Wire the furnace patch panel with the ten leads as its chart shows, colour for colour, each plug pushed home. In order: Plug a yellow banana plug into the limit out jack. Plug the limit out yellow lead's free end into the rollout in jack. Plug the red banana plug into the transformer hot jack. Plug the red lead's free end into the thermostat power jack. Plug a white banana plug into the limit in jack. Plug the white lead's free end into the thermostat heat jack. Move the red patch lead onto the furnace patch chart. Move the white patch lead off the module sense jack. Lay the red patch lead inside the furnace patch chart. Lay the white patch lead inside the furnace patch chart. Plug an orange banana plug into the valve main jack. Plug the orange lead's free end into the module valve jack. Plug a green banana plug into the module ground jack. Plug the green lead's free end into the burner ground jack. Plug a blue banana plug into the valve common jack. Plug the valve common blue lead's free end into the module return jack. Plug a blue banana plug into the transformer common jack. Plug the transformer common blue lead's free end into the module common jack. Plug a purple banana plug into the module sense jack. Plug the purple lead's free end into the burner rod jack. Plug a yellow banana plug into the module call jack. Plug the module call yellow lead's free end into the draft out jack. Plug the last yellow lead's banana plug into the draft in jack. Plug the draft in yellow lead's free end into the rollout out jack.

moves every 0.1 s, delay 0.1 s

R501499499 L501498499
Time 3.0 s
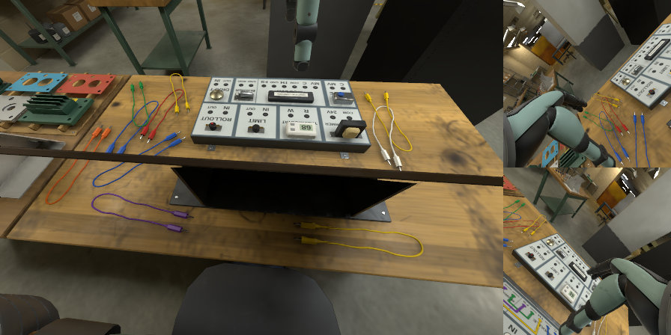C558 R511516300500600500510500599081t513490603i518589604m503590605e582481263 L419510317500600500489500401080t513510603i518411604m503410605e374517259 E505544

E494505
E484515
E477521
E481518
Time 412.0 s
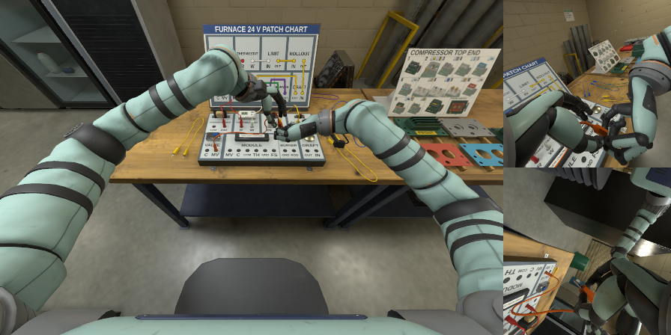C554 R521582345451547574417500445003t515527591i515547591m505538552e609581278 L520574347544587476447504415036t512485604i520436605m505436605e423560309 E500549

L502503497t502499500i500502500m500502500
L501500498t502498500m500502500
L500499498t502493499i500505500m500505499
Rt501508496i501495498 Lt502498501i500504500m500504500
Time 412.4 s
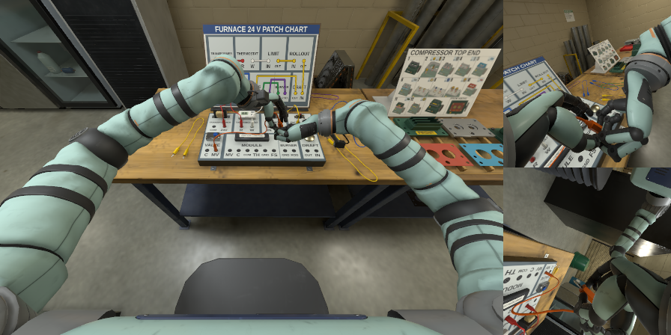C554 R521582345451546574417500444003t515527591i515547591m505538552e609581278 L521577346544587477447504415029t511481604i520438605m505439605e423562309 E500549

Lt502498501i500505500m500504500
Lt502499501i500504500m500503501
Lt502497500i500505500m500504500
Li500505500m500504500
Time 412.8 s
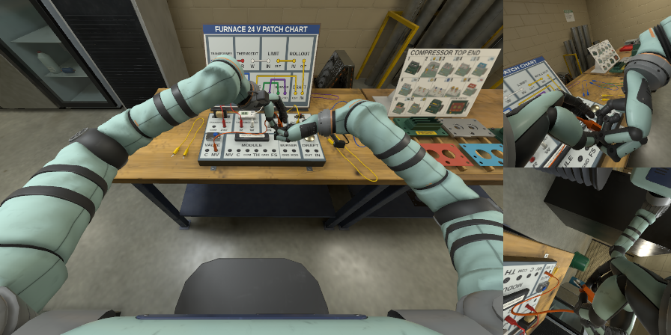C554 R521582345451546574417500444003t515527590i516548591m505538552e609581278 L521577346544587477447504415020t511477604i520444605m505443605e423562309 E500549

Lt501497500i500505500m500505500
Lt501497500i500505500m500504500
Li500505500m500505500
Lt501502500i500505500m501505500
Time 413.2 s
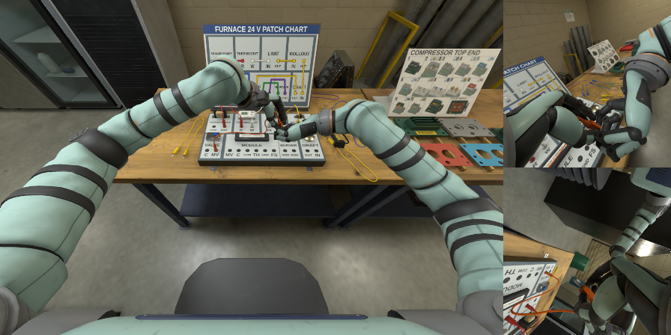C554 R521582345451547574417500444003t515527590i516548591m505538552e609581278 L521577346544587477447504415012t512474604i520450605m505449605e423562309 E500549

Li500505500m501505500
Li500502500m500505500
Lt501497499i500502499m500501499
Lt501490498i499504498m499503498
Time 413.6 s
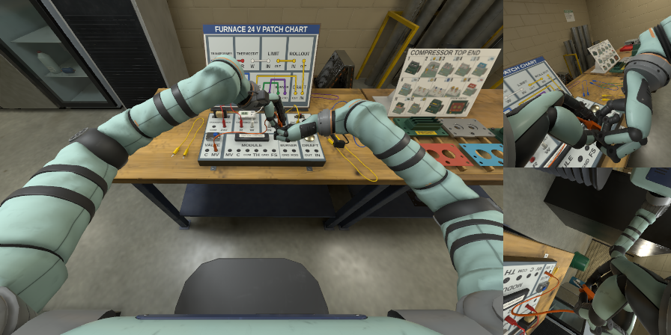C554 R521582345451547574417500444003t515527590i516548591m505538552e609581278 L521577346544587477447504415009t512475604i520454606m506453606e423562309 E500549

Lt502484495i498507497m499505496
Lt502486496i498506498m499505497
Lt501490497i499505498m500504498
hold
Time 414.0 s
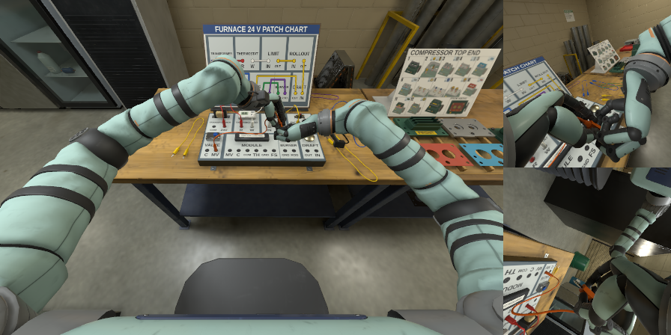C554 R521582345451547574417500445003t515527590i516548591m505538552e609581278 L521577346544587477447504415006t513472604i520454605m505453605e423562309 E500549

hold
Rt500504499i500497499
Rt500501500i500499500
Rt500499500i500501500
